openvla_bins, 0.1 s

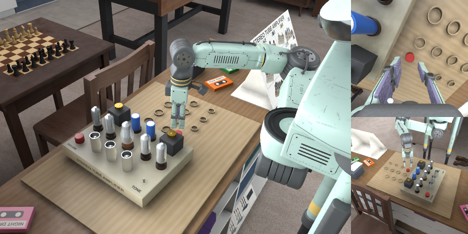R 11 6 1095, -4 78 63, 11 -62 78, 39. Base. Camera 785, 4 -78 -62

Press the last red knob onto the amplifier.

128 134 133 128 128 128 82 128 128 128
